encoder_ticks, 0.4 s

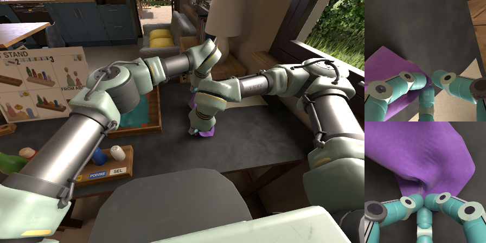R joints 94 37 -94 133 -141 107 60, 431 -137 48, 31 0 -95, -95 -3 -31, 3, tips 0 -11 146, 8 2 146, -8 3 146. L joints 94 -15 -89 56 -141 90 49, 632 -187 107, 52 -12 -85, 85 6 52, 7, tips 0 17 147, 8 -3 146, -8 -3 146. Torso joints 247. Base. Head -10 48. Camera 104 -16 480, 65 -11 -75, -17 -98 0
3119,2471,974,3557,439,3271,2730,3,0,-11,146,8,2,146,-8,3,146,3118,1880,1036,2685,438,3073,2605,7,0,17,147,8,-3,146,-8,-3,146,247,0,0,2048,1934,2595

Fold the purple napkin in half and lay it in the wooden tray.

3119,2471,973,3557,439,3271,2731,0,0,-11,146,3,1,144,-3,2,144,3118,1880,1036,2685,438,3073,2605,0,0,17,146,4,-2,145,-4,-2,144,247,0,0,2048,1933,2595
